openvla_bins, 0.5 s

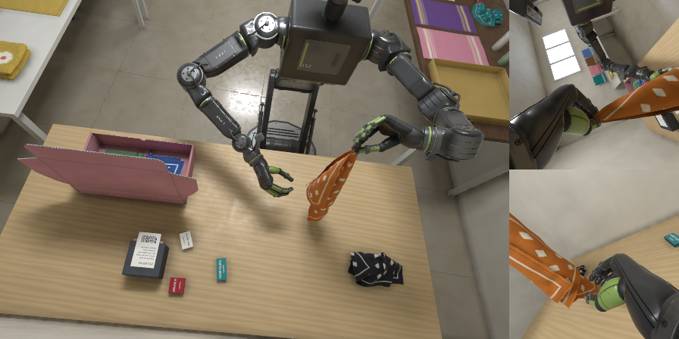R 123 52 988, 91 30 29, -15 89 -44, 22, tips 15 28 124, 21 65 125, 4 65 125, -13 66 121, -28 68 109. L 259 -57 703, -89 45 10, 39 85 -35, 0, tips 12 -38 125, 20 -50 125, 4 -48 126, -13 -47 122, -28 -49 109. Base. Camera 1082, 10 -42 -90

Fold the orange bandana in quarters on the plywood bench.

133 129 128 132 114 99 59 128 128 128 128 128 128 128 128 128 128 128 128 128 128 128 128 117 133 124 137 151 0 128 128 128 128 128 128 128 128 128 128 128 128 128 128 128 128 128 128
